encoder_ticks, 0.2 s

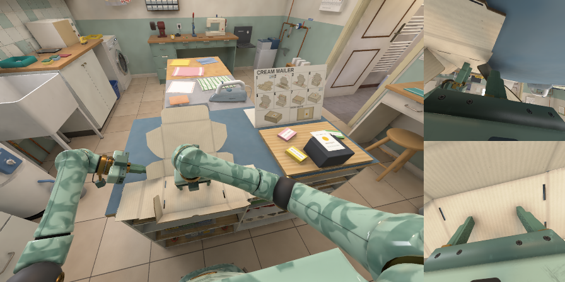R joints 46 8 -62 103 84 -139 123, 410 -3 16, 18 0 -98, -2 -100 0, 93. L joints 29 20 -5 86 114 -114 146, 494 172 45, 7 -82 -57, 100 8 0, 0. Torso joints 347. Base. Head -12 46. Camera 140 -16 525, 69 -14 -71, -20 -98 0
2574,2138,1340,3216,3006,468,3447,93,2374,2280,1993,3028,3343,746,3712,0,347,0,0,2048,1917,2568

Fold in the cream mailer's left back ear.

2563,2137,1338,3204,2976,490,3419,94,2287,2274,2002,3206,3236,812,3829,0,346,0,0,2048,1917,2568
